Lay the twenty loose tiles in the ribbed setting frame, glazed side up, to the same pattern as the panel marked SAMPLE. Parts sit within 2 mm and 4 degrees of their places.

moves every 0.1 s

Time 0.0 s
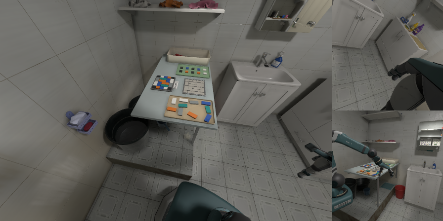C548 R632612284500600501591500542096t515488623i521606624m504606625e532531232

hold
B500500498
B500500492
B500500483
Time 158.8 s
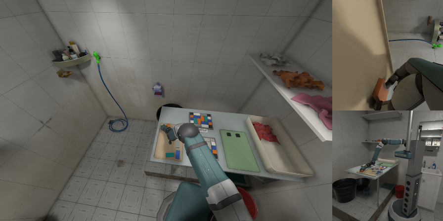C548 R499726406534568565412498547018t515523624i515569626m506544573e521610320

Rm500500497
Rm500500497
Rm500500497
Ri501493498m500500497
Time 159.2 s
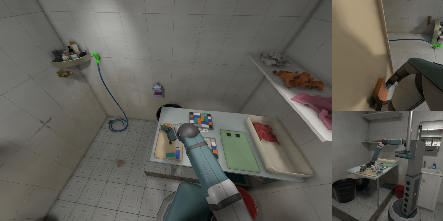C548 R499726406534568565412498547018t515524624i515569626m506544569e521610320

hold
R501499497497501501500m500500497
R501498494495503503500
R502498491493504504500
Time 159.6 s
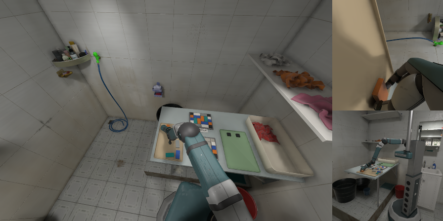C548 R499726404534571562413498549018t515523625i515568625m507544566e521608320

R502498490492505505500
R501498491492505505500
R501500492494504503500t500505499i501495499
R501500496497502502500t500502500i500498500
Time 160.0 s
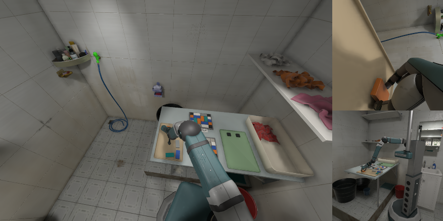C548 R500725400533579552417498555018t515523625i515569625m507544565e521604320

Rt500499500i500501500
R500500499t500497500i500503500
Rt500495500i500504500
hold
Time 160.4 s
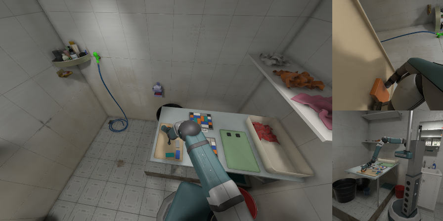C548 R500725400532580551417498556023t515520625i515572625m507544565e521604320

Rt500498500i500503500m500500503
Rm500500506
Rm500500506
Rt500501500m500500505
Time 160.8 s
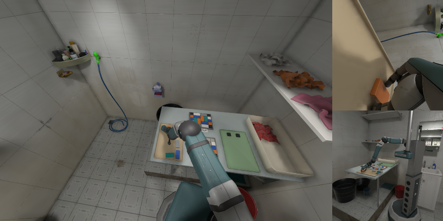C548 R500725400532580551417498556025t515519625i515574625m506544571e521604320

Rm500500503
Rm500500502
hold
R500499500t500497500i500503500m500500501
R500494500
R500489500t500495500i500505500
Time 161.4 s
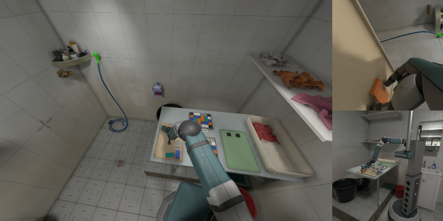C548 R500725399532580551417498556027t515518625i515576625m507543574e521603319

R501491501497502502500t500484500i500515500
R501496501495505504500t500482500i500517500
R501498502492507506500
R500498503490510507500
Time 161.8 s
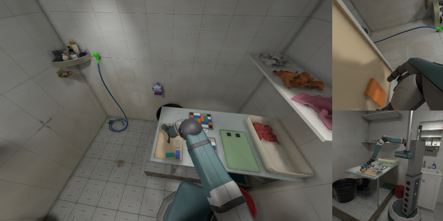C548 R500722400531585543421498561052t515501625i515593626m506543574e522600319

R500497503490511508500
R501497502491512509500
R501498502491513509500
R501498502491514509500
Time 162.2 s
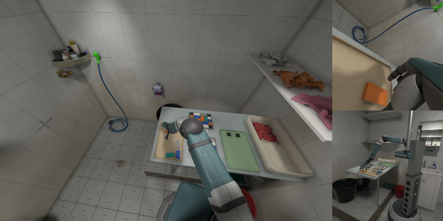C548 R500722400526593525433498574055t515498625i515594626m506543574e523600319

R502498502492514510500
R502498502494514510500
R502498502494514509500
R501499501494514509500
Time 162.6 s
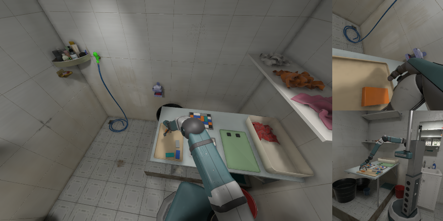C548 R500721400515598511451498587056t515498625i515594625m506543574e524599320

R501499501495514510500
R502499501496515510500
R502498501497515510500
R503498501497514510500
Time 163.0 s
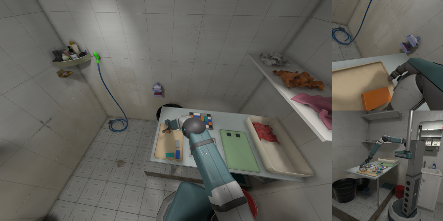C548 R500721400501600502471498596056t515498625i515594625m506543574e525599320

R503499501498514510500
R502499500498515511500
R502499500499515511500
R503500499499514511500
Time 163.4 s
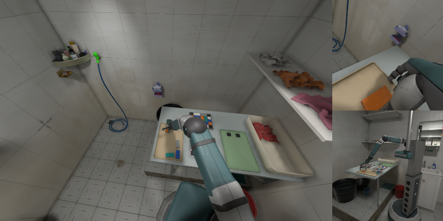C548 R500720401486599501493498600055t515498625i515594625m506543574e527599320

R503500499500514511500
R502499499500514511500
R502500499501513511500
R502500499502511510500
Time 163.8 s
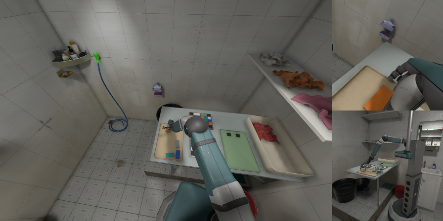C548 R501720400470595506514498599055t515498625i515594625m506543574e527598321

R502500499501509508500
R501500500501506506500
R501500500501503503500
hold
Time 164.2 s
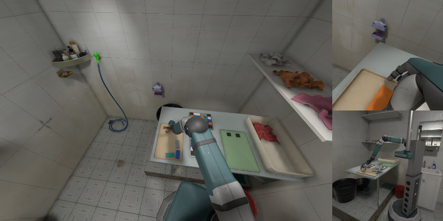C548 R501720400462592511524498597055t515498625i515594625m506543574e528599321

hold
hold
R500508499
R501514499t500504500i500496500
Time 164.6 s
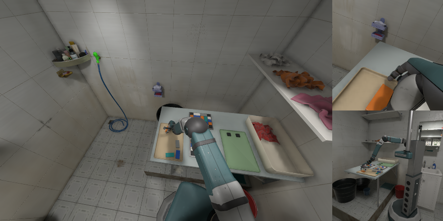C548 R501721400462592511524498597055t515498625i515594625m506543574e528600321

R501513500
R500508501i500496500
R500504500t500503500i500496500
Rt500503500i500496500
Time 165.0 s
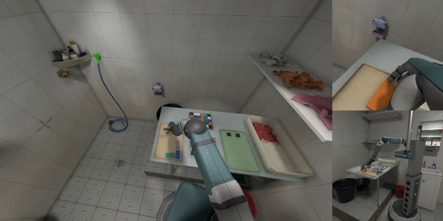C548 R501725400462592511524498597048t515503625i515589625m506543574e528603321

Rt500504500i500496500
Rt500504500i500496500
Rt500504500i500495500
Rt500501500i500498500
Rt500505500i501495500m500500498
Rm500500497
Rt500507500i501494500m500500497
Ri500494500m500500497
Rm500500497
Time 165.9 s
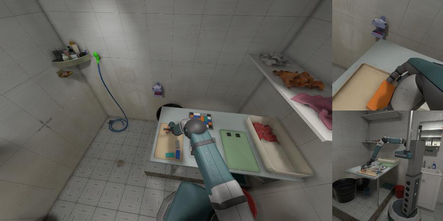C548 R501725400462592511524498597044t515505624i515585625m507544570e528603321

Rm500500497
R500500500499497497500
R499499501499493494500m500500497
R499499501499490491500
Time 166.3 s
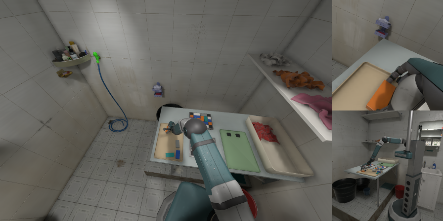C548 R501725400467594507517498598044t515505624i515585625m507544567e527603321

R499499501499488489500
R498499501499487488500
R497499501500486489500
R498499500500486489500
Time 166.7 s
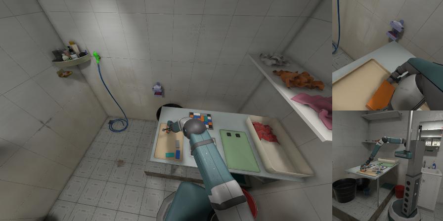C548 R501725401483599502497498600044t515505624i515585625m507544566e527603321

R498499500501486489500
R498500500501486489500
R498500499502486490500
R498500499503486490500
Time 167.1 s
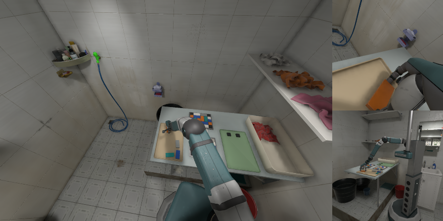C548 R500725400499600502476498597044t515505624i515585625m507544566e526603321

R498500499503486490500
R498500499503486490500
R498500499504486490500
R499500499504488492500
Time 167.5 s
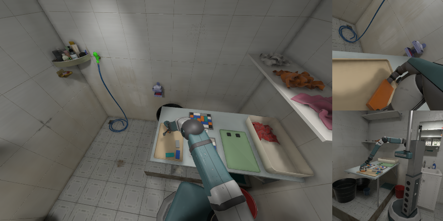C548 R500725400512599508455498590044t515505624i515585625m507544566e524603321

R499499499503491494500
R499493499502495497500
R501487499
R507484497500501500500
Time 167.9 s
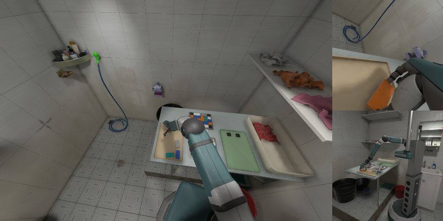C548 R501722400516598512450498587044t515505624i515585625m507544566e524600320

R514483493499502500500
R526484488498504500500
R536486484498506500500
R542491481497507500500
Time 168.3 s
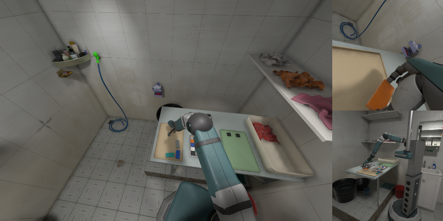C548 R512715394517598508456500590044t515505624i515585625m507544566e529590319

R544494479497507499500
R545496479497507499500
R545497479497508500500
R546498480497509500500
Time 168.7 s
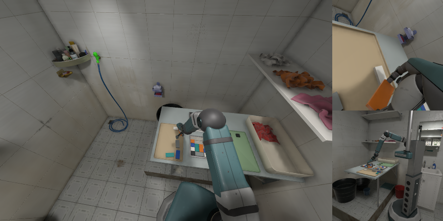C548 R531714385517598503467503594044t515505624i515585625m507544566e538582318

R547499479497509500500
R546499479497509500500
R546501479497509500500
R546502480498509500500
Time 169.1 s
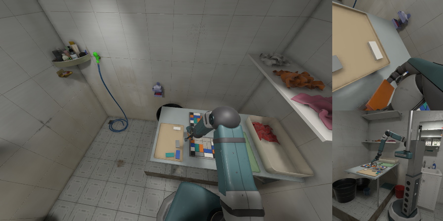C548 R550714375517598496480507598044t515505624i515585625m507544566e548578316

R547503479498510500500
R547503479497510500500
R546503480497510500500
R543505480498510500500
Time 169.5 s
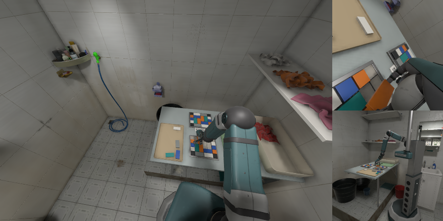C548 R569715366516598491495510599044t515505624i515585625m507544566e559577315

R539507482498509500500
R531508486498507500500
R522508491499505500500
R512505495
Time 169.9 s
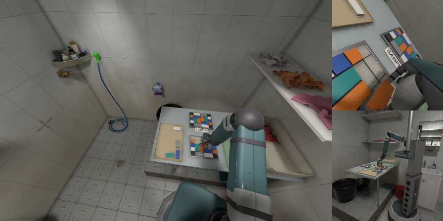C548 R580719361514598487504512599044t515505624i515585625m507544566e567579314

hold
hold
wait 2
R499503500
R498506500501499499500
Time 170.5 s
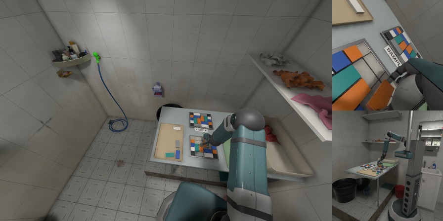C548 R580719360514598487504512599044t515505624i515585625m507544566e568579314

R499508501
R500508501
R500507500
R500504500
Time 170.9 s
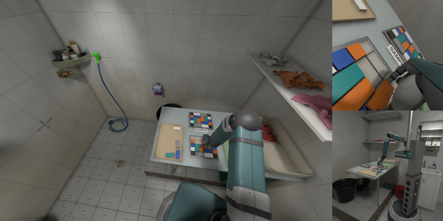C548 R580723361515598488503511599044t515505624i515585625m507544566e568582315

R499502501
R498500502
R498500501500500500500
R498500501t500505500i500495500
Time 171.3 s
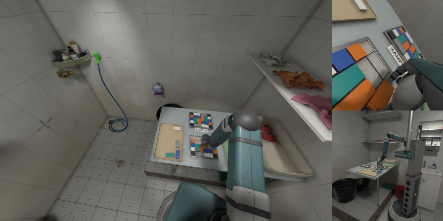C548 R579723361515598489503511599044t515505624i515585625m507544566e568583315

Rt500502500i500498500
Rt500499500i500501500
Rt500497500i500504500
Rt500497500i500504500
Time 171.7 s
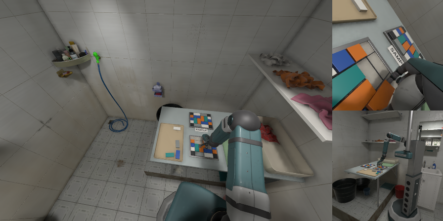C548 R579723361515598489503511599047t515503624i514587625m507544566e568583316

hold
Rt501500500i500503500m500500503
Rt500501500i501502500m500500505
Rm500500506
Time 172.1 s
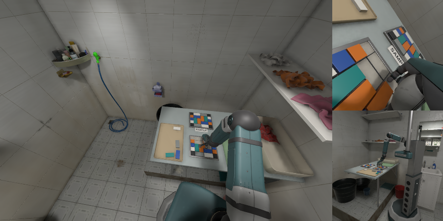C548 R579723361515598489503511599050t516502624i515591625m507543568e568583316

Rm500500505
hold
Rt500499500m500500502
hold
R500499500
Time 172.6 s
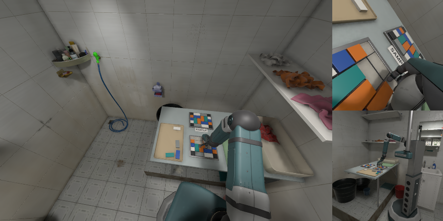C548 R579723361515598489503511599050t515502624i515591625m507543574e568583316

R500494500
R502489500t500506500i500494500
R510487502501501499500t500512500i500488500
R520489505501503499500t500512500i500488500
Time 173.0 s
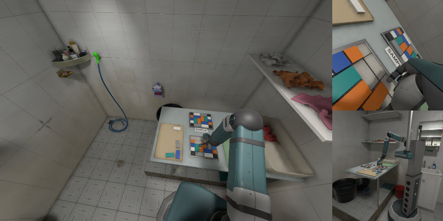C548 R580720362515598489503511599046t515504624i515588625m507543574e568580314

R533491509501505499500t500511500i500489500
R544492512502506498500t500503500i500495500
R550494513502506497500t500502500i500496500
R551495513502506497500t500502500
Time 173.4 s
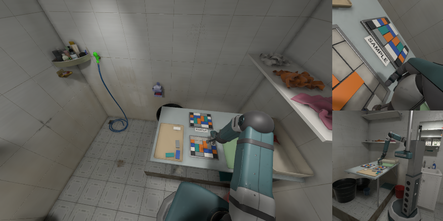C548 R598716366517598490512508599029t515515624i515576625m507543574e576580311

R551496513502506497500t500503500
R552498513502505497500t500502500i500497500
R552499513502505497500t500505499i500494499m500500497
R552500513502504497500t500502500i500498500m499500500
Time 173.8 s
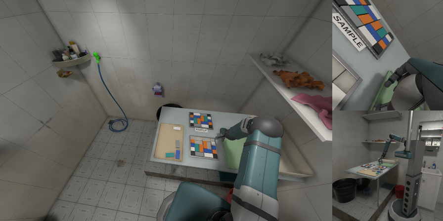C548 R620715372520598491521505598025t515518624i515572625m507543573e586585309

R552501513502504496500t500501500i500502500m500500501
R551502512502504496500m500500502
R551503512502503496500
R551504513502503496500
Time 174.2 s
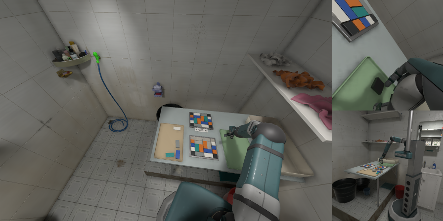C548 R642716378524597492526502597024t515519624i515574625m506543574e594595308

R548506512501503497500
R542507511501502497500
R532508509502501497500
R522508505502501498500
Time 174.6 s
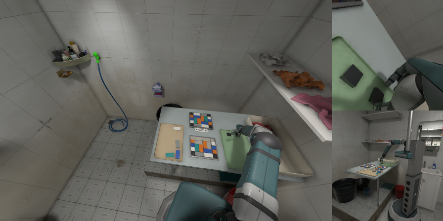C548 R660719382528596492530500596024t515519624i515574625m506543574e599609306

R511505502
hold
hold
hold
